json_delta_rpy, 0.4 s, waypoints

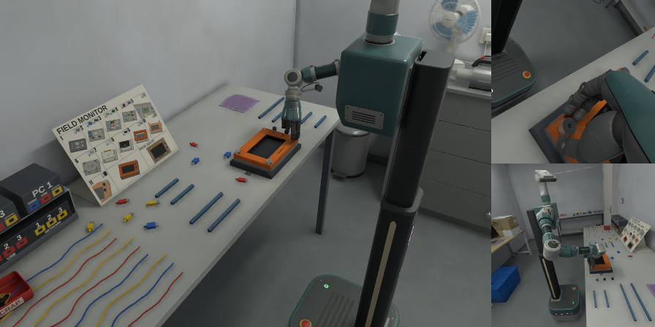R 381 -256 869, 1 1 -100, -43 90 0, 24, tips 15 27 124, 23 67 125, 6 66 125, -10 41 66, -21 40 59. Base. Camera -195 1072 1715, 43 -70 -57, -86 -51 -2

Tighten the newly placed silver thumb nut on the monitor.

{"arm": {"position": {"x": 0.6, "y": 0.5, "z": 0.1}, "rotation": {"roll": -0.5, "pitch": 0.0, "yaw": 52.3}, "grip": 0.18, "thumb": {"thumb_x": 0.0, "thumb_y": 4.0, "thumb_z": 0.0}, "index": {"index_x": 0.0, "index_y": -4.0, "index_z": 0.0}, "middle": {"middle_x": 0.0, "middle_y": -4.0, "middle_z": 0.0}, "ring": {"ring_x": 0.0, "ring_y": 0.0, "ring_z": 0.1}, "little": {"little_x": -0.4, "little_y": 0.0, "little_z": -0.7}}, "base": {"forward": 0.0, "left": -0.2, "turn_left": 0.0}}
